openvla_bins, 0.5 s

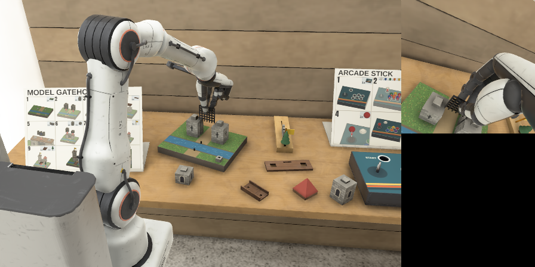R 24 -100 1359, -7 77 64, 47 -54 70, 0, tips 21 57 176, 34 77 178, 9 77 178, -15 61 79, -31 60 72. Base. Camera 794, -1 -85 -53

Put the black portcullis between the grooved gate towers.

128 131 130 128 128 128 0 128 128 128 128 128 128 128 128 128 128 128 128 128 128 128 128 128 128
